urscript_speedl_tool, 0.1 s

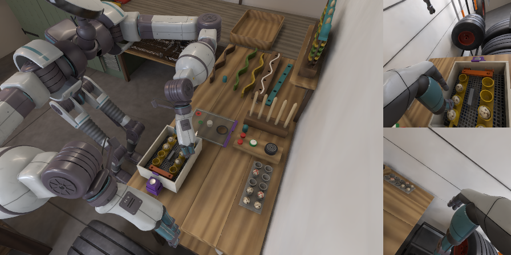R -116 597 171, -1 100 0, 90 1 -44, 119, tips 21 -14 152, 30 130 154, 6 130 155. L -41 773 509, -1 100 5, -31 -5 95, 15, tips 21 -33 153, 23 -84 155, 9 -54 93. Base. Camera 880, -1 78 63, 100 2 0

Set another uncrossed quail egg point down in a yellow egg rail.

speedl(in_tool([0.000, 0.000, 0.000, 0.00, 0.00, 0.00]), a=5) # right
rq_move(0) # right
set_thumb([0.000, 0.000, 0.000]) # right
set_index([0.000, 0.000, 0.000]) # right
set_middle([0.000, 0.000, 0.000]) # right
speedl(in_tool([-0.142, -0.160, -0.050, 0.10, 0.02, 0.00]), a=5) # left
rq_move(215) # left
set_thumb([0.000, 0.000, 0.000]) # left
set_index([0.000, 0.000, 0.000]) # left
set_middle([0.000, 0.000, 0.000]) # left
set_base([0.000, 0.000, 0.00])
